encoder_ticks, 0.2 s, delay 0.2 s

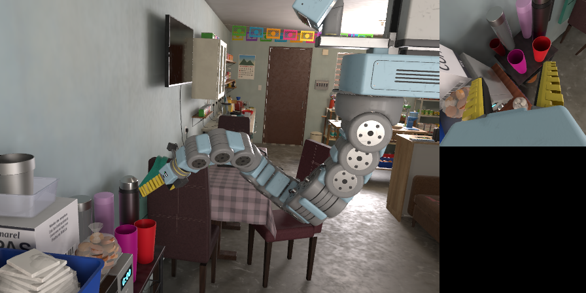R joints 5 11 33 35 55 -37 -118, 698 -118 1233, 66 -30 -69, -48 -87 -8, 92. Torso joints 577. Base. Camera 382 903 1629, 11 -97 -22, -99 -12 5
2106,2178,2418,2446,2678,1626,708,92,577,0,0,2048

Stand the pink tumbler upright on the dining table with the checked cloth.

2133,2171,2409,2454,2670,1626,645,92,578,0,0,2048
